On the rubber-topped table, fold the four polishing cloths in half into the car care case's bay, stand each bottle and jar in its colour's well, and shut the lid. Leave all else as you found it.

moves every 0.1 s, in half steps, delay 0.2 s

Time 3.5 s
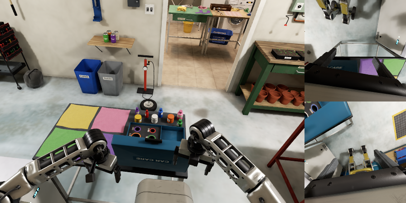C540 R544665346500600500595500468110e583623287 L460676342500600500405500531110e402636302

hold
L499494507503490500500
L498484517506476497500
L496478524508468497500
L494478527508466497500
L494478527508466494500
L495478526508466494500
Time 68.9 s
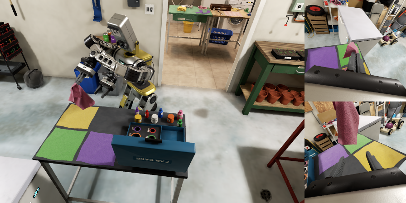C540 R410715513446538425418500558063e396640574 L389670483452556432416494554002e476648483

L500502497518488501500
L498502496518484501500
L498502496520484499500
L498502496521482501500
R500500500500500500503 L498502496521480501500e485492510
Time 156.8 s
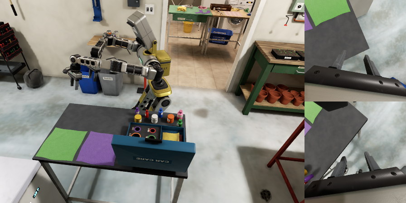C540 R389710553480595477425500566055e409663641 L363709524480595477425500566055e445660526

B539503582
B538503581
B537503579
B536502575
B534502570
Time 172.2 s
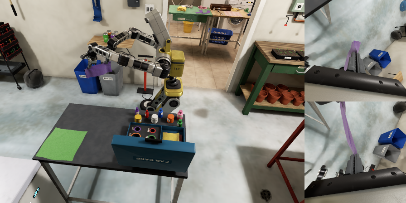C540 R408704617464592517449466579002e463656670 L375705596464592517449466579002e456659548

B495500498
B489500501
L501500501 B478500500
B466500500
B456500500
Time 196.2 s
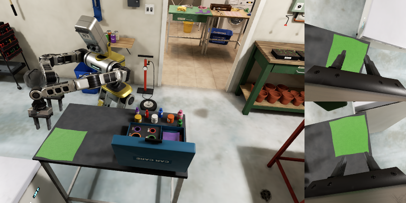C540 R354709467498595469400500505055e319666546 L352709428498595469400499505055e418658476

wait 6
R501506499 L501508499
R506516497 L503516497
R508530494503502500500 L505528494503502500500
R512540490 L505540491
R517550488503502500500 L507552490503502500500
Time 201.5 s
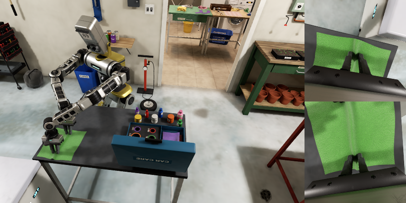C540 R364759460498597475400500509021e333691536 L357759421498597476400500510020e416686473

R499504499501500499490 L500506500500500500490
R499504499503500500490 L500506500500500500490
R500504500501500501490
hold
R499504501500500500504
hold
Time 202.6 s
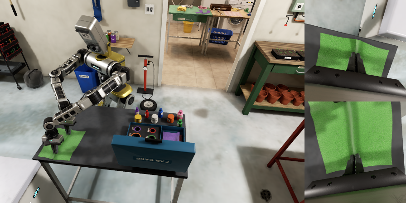C540 R365759460497597475400500509004e333691536 L357759421497597475400500510002e416686473

hold
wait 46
R499500501 L500500500
R499492501 L500494500
R499482499 L500482500
R500470500 L501470501
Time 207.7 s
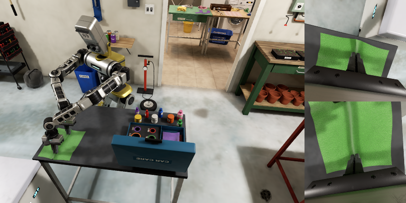C540 R364759460498597476400500509002e333692536 L357759421498597476400500510002e416686473

R500462500 L500462500
R500456500 L500458500
R500454500 L499454501
R501452499 L500452500
R500452500 L500450500
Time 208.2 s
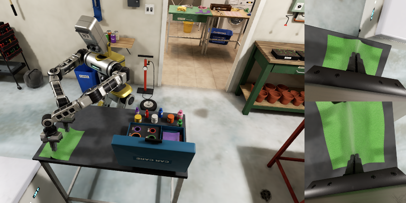C540 R364751460498597476400500509002e331687536 L357751421498597476400500510002e418681472

R499450499 L500452500
R496450502 L499450501
R494448503500500503500 L496448504501500501500
R490446505502500504500 L493446504502500504500
R487444505500500506500 L490444505500498506500
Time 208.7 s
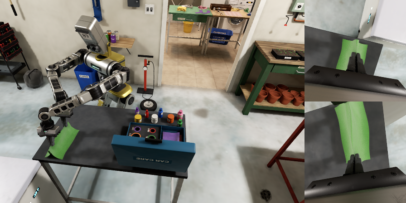C540 R364737460498597476400500509002e330680536 L357738421497597476400500510002e420673471

R483446506500498506500 L487446505500498506500
R482452510502498507500 L485452508500498506500
R476458511503498508500 L480456509502498507500
R472460512502498510500 L478460512502498510500
R464462515502498513500 L472462515502498513500
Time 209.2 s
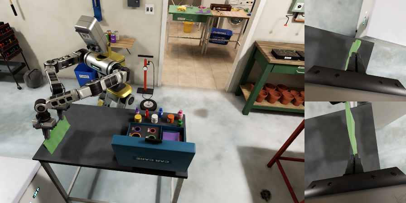C540 R360723461493597476400495508002e329672538 L354723423493597476400495508002e420667472

R457464520502496516500 L468464516502496516500
R451464520503496517500 L462466519503496517500
R448466520502496518500 L462466519503496517500
R448470520502496518500 L461468521502496518500
R451472520503496517500 L464472521502496518500
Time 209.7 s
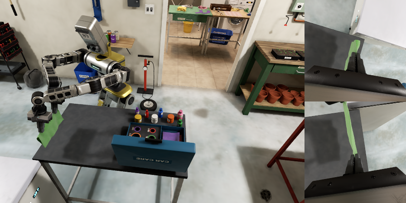C540 R350713466482596478402483505002e326665541 L346713427482596478402483505002e419663474

R455476518505496515500 L467478518502496516500e497486506
R464480515503498514500 L472480515502496513500
R473488511502498510500 L479486511502498510500
R482492508502498507500 L487492507502500507500
R492496503 L494498503
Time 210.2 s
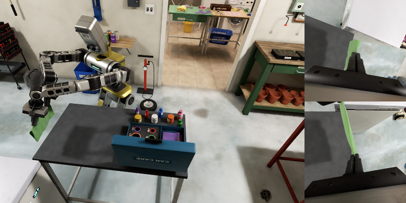C540 R338706471469593479405469501002e322660546 L337706432469593479405469501002e419660475

R497498500
hold
hold
hold
hold
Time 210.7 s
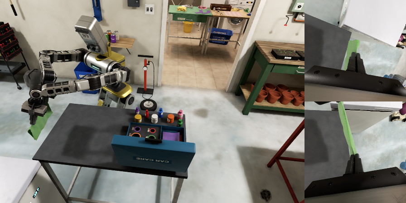C540 R335704472466592480406466500002e321659547 L335705433466592479406466501002e419659475

hold
hold
hold
B499500498
B496500492
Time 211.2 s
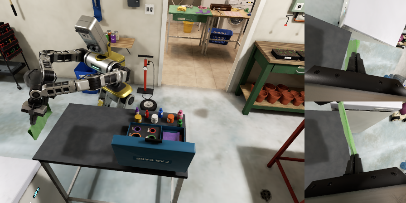C540 R335705472466592480406466500002e321659547 L335705433466592479406466501002e419659475

B491500483
B485500474
L499498504 B480501465
R499498504 L497498503 B475501456
B471501448
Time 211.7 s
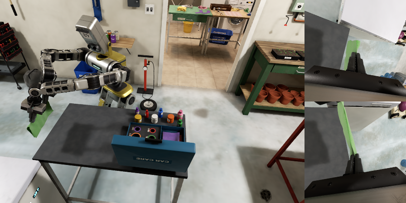C540 R333705478466592481406466504002e322659554 L331705440466592481406466505002e416659478

L499500504 B467502441
B464502434
R500500500 B461503429
L500498500 B459503425
B457503421
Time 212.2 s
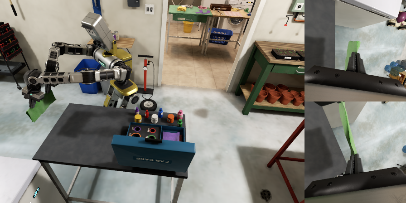C540 R325705510462592489409466523002e329659586 L315705473463592488409466524002e406659493

B456503419
R501500501500502500500 L499500501 B455504418
B455504418
B455503419
B457503421
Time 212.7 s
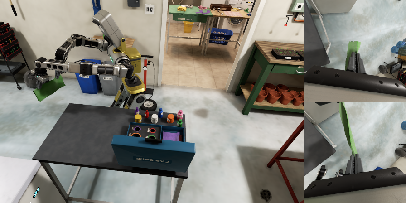C540 R324705557461592500420466549002e351659629 L304705524461592500420466549002e398659517

B459503425
L500500497 B461503429
R500500497 B464502435
B467502441
L500500497 B472501448
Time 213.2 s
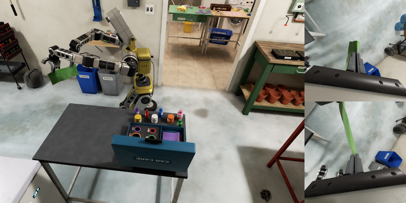C540 R338705601462592511437466570002e384659662 L309705575462592511437466570002e397660541

B476501455
R499500499500500500500 B481501464
B485500473
R500500497 L500500497 B490500483
R498500496 L498502496 B495500492
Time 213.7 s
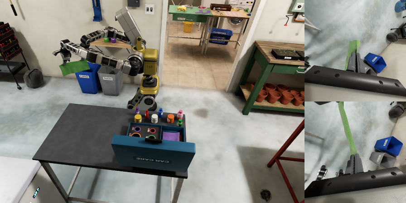C540 R353705626465592518451466580002e410659677 L320705606465592518452466581002e400659556

B497500499
R499502499 L499502499 B492500501
B484500501
B475500500
B468500500
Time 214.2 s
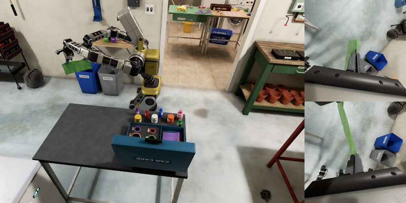C540 R357705629466592519454466582002e415659679 L323705610466592519454466582002e402659558

B462500500
B456500500
B450500501
B444500501
B440500501
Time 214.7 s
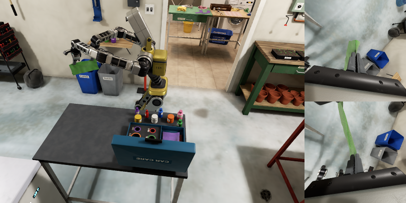C540 R375705627466592519454466582002e433659677 L341705608465592519454466582002e420659556

B436500500
B433500501
B430500501
B429500501
B428500501
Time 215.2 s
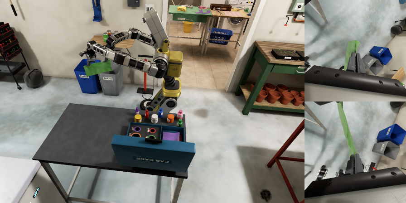C540 R407705623466592519454466582002e466659673 L374705604465592519454466582002e452659552

B428500501
B428500501
B429500501
B432500501
B435500501
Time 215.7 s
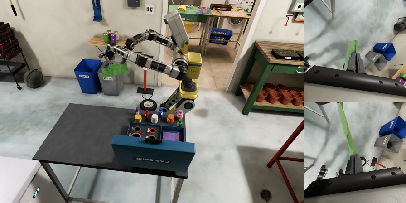C540 R446705618465592519453466582002e504659669 L413705599465592519454466582002e491659548

B439500501
B443500500
B448500500
B453500501
B459500501
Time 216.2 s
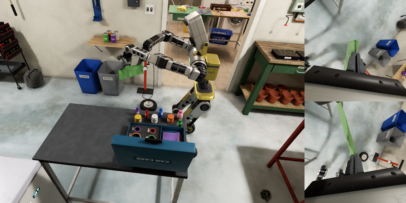C540 R480705614465592519453466581002e538659665 L447705595465592519453466582002e526659544

B466500500
B474500500
B481500500
B488500500
hold
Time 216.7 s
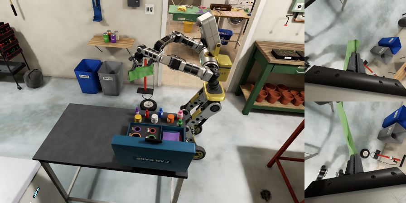C540 R501704612465592519453466581002e558659663 L468705593465592518453466582002e546659542

hold
hold
hold
hold
hold
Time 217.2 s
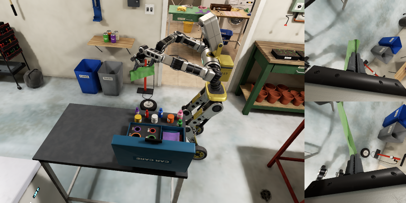C540 R504705612466592519453466581002e561659662 L470705592465592518453466582002e549659541

hold
B500500502
B500500509
B500500519
L500500497 B500500531
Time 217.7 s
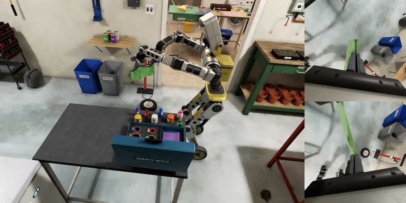C540 R504705611465592519453466581002e561659662 L471705592465592518453466581002e549659541

R500500497 B500500541
L500500497 B500500550
L500500497 B500500558
B500500566
R500500497 B500500572
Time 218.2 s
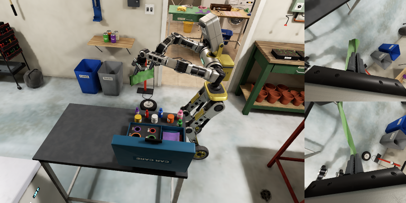C540 R503705594463592514443466575002e554659652 L472705571463592514443466575002e557659530

L501500499 B500500576
B500500579
R500500500500498500500 B500500580
B500500579
L500498500 B500500577
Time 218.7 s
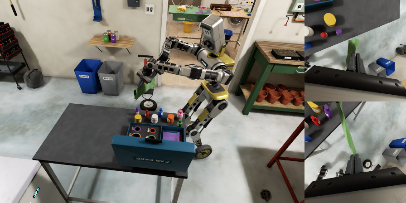C540 R508705558461592504425466557002e542659627 L485705527461592504425466557002e577659510

B500500574
B500500570
B500500563
B500500555
R500498503 L499500501 B500500547
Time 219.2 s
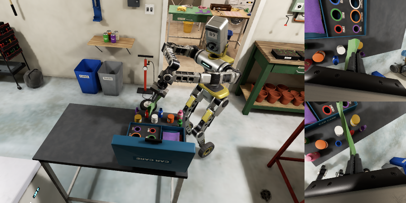C540 R524705523461592493412466533002e537659598 L510705487461592493412466534002e604659497

B500500537
R499500501 B500500527
L497502503 B500500516
R497500503 B502500506
R497500503 L497500503 B511500500
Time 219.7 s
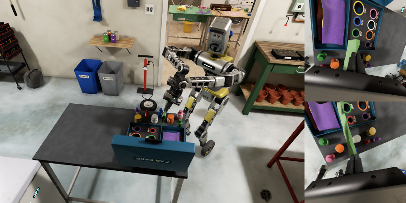C540 R537705505463592487408466518002e537659582 L530705467463592486408466519002e620659492

B527500499
B542500500
R497504494501502499500 B551500500
R499502499 B553500500
R501500501500500500500 B549500500
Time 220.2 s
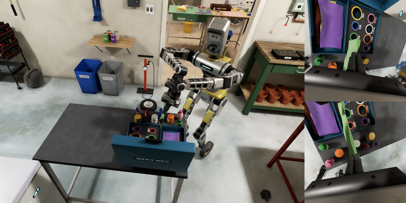C540 R531704498463592486408466517002e530659574 L523704460463592486408466518002e613659486

B538500500
B523500500
hold
R503496503
hold
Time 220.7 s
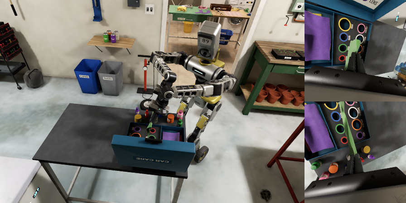C540 R513705482464592487408466518002e513659559 L506705444463592486408466518002e596659470

hold
hold
hold
hold
hold
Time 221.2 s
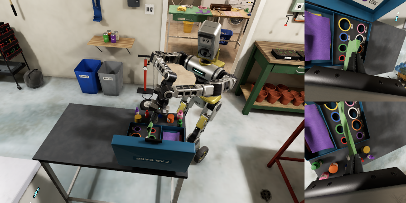C540 R514705482463592486408466518002e514659559 L507705444463592486408466518002e597659470

hold
hold
hold
hold
hold
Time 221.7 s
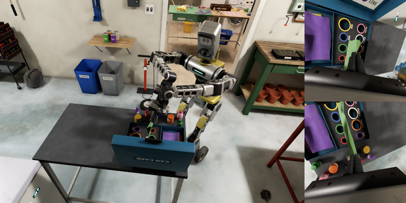C540 R514705482463592486408466518002e513659559 L507705444463592486408466518002e597659470

hold
hold
hold
hold
hold
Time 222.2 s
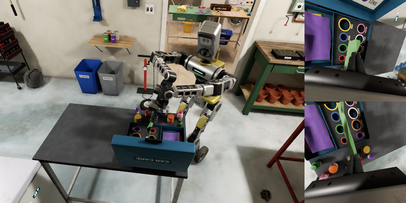C540 R514705482463592486408466518002e513659559 L507705444463592486408466518002e597659470

hold
hold
hold
hold
hold
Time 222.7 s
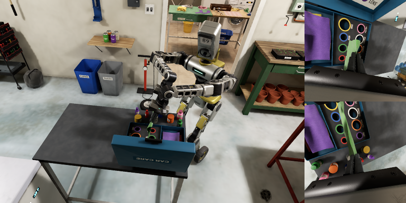C540 R514705482463592486408466518002e513659559 L507705444463592486408466518002e597659470

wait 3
R498502493499498501500 L501502493499498501500
R500506483497496500500 L501506484497496500500
R499512472496494502500 L503512470496494502500
R499516463493492504500 L503516462494492503500
R500520453490490505500 L507520452492490503500
R500522450490488505500 L507522449490488505500
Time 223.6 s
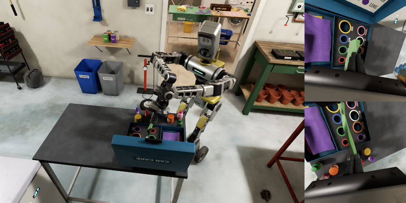C540 R514706479463592484407466516002e514660557 L507706441463591483408466517002e597660470

R499526452490488505500 L508524450490488505500
R502526455490490505500 L510528452492490503500
R503528462492492503500 L510528460492492503500
R503528470494494503500 L512528470494494503500
R508532480496496502500 L514532480
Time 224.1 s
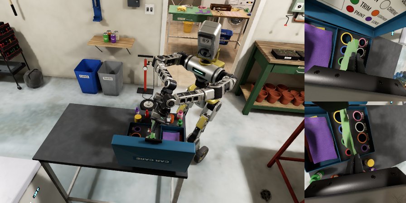C540 R514712466462588473408463510002e518665552 L509712428462588473407464510002e598664468

R512534487 L514536485497498500500
R515540490497498500500 L515538490
R518542492 L520540491
R521540492 L521540492
R524536492 L522538494
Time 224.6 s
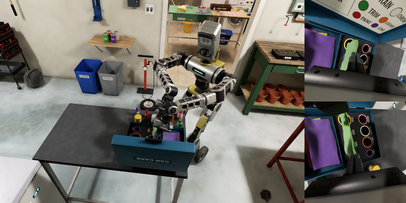C540 R516721461461587468408462509002e520670548 L513721423462587468408463509002e601667464

R525530494499500499500 L524532495
R527526495500500497500 L527526495499500499500
R528522496500500497500 L528520494498500496500
R531520496500500494500 L530518495500500494500
R532520495500500494500 L532520495500500494500
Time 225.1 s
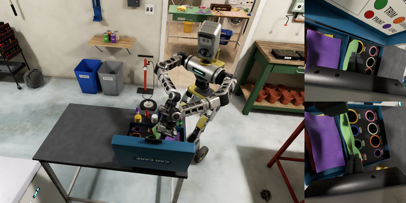C540 R522730459462587467407463509002e523674546 L519731421462587468407463509002e607669460

R535520495500500494500 L534518496500500494500
R534518496500500494500 L535518495500500494500
R534518496500500494500 L534518496500500494500
R534518496500500494500 L534518496500500494500
R537518496501500496500 L535518498501500496500
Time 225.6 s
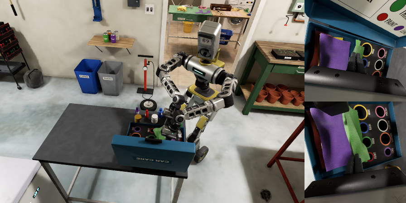C540 R531736458466588467406467509002e526677543 L528736420467588467406468509002e613669457

R537518496501500496500 L537518496503500497500
R537518496503500497500 L537518496503500497500
R532518498503500497500 L534518496503502497500
R532518498503500497500 L532518498504502496500
R530518498503502497500 L530518498e518498495
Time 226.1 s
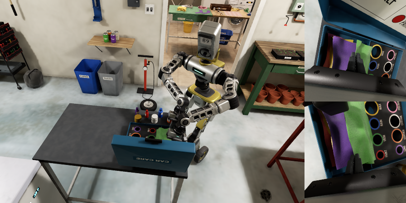C540 R541741457470590468405471509002e530680540 L537741419470590468405471509002e620669454

R528518496503502497500 L527518498503500497500
R524518498504500498500 L525518496503500497500
R524518498504500498500 L524518498
R524516498 L524518498503502500500e525518491
R520514499501500499500 L521514498e522520491
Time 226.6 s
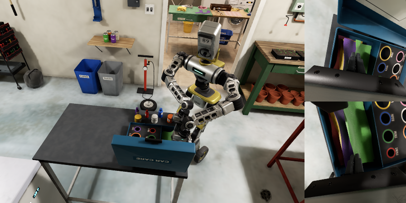C540 R549746456472592471404473509002e536683537 L545745418472592471404474509002e625669453

R516512498501500499500 L514512500501500499500e510512495
R508508500 L507506498501500499500
L504504498
L503502500
hold
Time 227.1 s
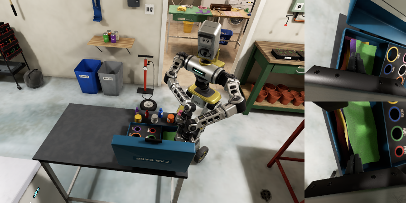C540 R553749456472592473404474509002e540685536 L549749417473592473404474509002e629672451

hold
R500500500500500500514 L500500500500500500514
hold
hold
hold
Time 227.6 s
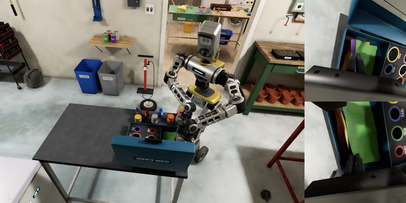C540 R553749456472592473404474509016e540685536 L550749417473592473404474509016e630672451

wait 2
L500498500
R503494500500500500503 L501494501
R506488503500500500504 L506488503500500500504
R509478505 L509478505
R512470508 L512470508500500500506
R513462510 L512462511
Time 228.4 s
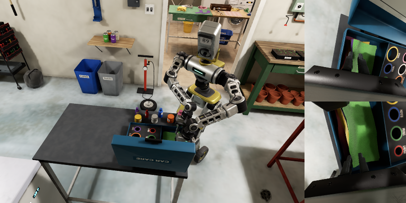C540 R554747456472592473404474509020e540685536 L551747418473592473404474509020e630672451

R513460512500500500504 L513460512
R510460512 L510460512
R507460513501500499505 L507460513500500500507
R500458514 L500460514500500497500
R493458519501500496505 L495458517501500496505
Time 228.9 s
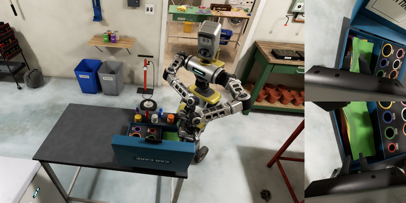C540 R557737459472592473404474509029e538679537 L554737421473592473404474509029e636667451

R488454522501502490500 L487454523503500491500
R484452526504502487505 L482450525504502487505
R478448526504500484500 L478448526504502484500
R475450529504500484506 L475450526504500484505
R474450528504500484500 L474450528504500482500
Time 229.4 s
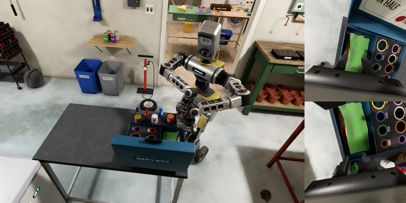C540 R555725465479595475402481509039e531672541 L551725426479595475402481509039e633661453

R475454526505500483505 L475454526504500482505
R478460523504502484500 L478460523504500484500
R481466520502502486505 L481466518504500487506
R486476515503500489500 L485474513501500490500
R492484509 L489484509501500493500
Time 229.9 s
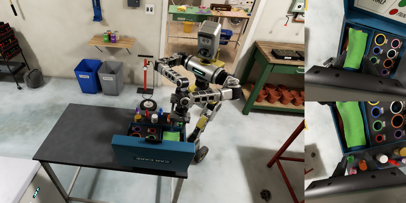C540 R548713472494597478401496510055e521668548 L545713433494598479400496509055e620655458

R496494504501500499500 L496494504
R499498501
hold
hold
hold
hold
